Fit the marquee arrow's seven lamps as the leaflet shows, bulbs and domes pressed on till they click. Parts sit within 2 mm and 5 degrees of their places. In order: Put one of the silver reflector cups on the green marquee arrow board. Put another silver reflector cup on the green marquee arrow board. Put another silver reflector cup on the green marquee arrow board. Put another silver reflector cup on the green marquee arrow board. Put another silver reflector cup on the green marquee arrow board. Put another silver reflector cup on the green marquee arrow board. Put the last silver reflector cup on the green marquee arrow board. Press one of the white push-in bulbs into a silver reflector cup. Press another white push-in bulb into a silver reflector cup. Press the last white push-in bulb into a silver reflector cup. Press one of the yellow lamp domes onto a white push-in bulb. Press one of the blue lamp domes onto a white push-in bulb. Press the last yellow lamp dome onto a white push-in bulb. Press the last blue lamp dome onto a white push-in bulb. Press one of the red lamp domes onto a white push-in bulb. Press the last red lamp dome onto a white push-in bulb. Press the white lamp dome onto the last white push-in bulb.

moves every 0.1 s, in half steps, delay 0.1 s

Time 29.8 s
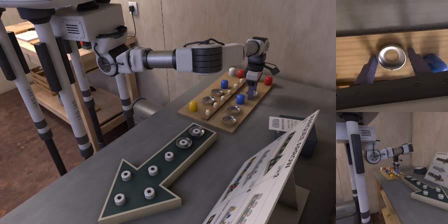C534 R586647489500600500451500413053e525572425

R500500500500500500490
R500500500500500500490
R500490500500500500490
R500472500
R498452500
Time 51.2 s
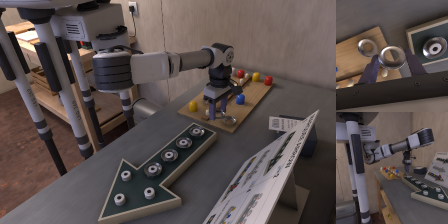C534 R533631427500600500427500432053e456557378

R429502407500504500500
R429500407500504502500
R429500405498506502500
R431500405
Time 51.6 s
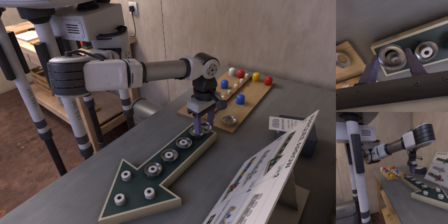C534 R518631408500600501425500434053e432558378

R431500405500504500500
R431500405500506500500
R429500405
R429500405498504502500
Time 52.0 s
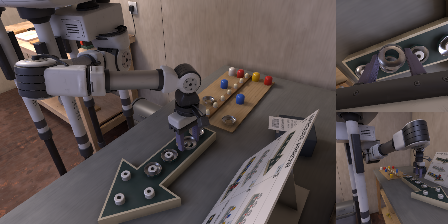C534 R503631389500600501422500437053e412560382

R429500405500504502500
R431500405500506500500
R432502409
R436504414498504500500
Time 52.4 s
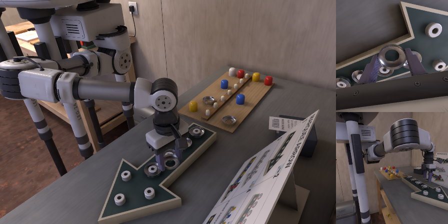C534 R489631370500600501420500440053e400562388

R444508425498504502500
R458510443
R475508466
R488504484500502500500
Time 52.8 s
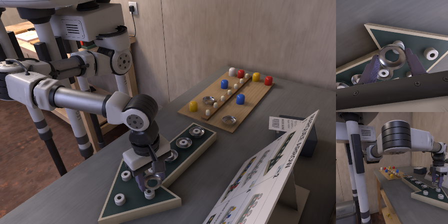C534 R477633356499600500419500441053e395564390

hold
hold
hold
R500510500496500497500
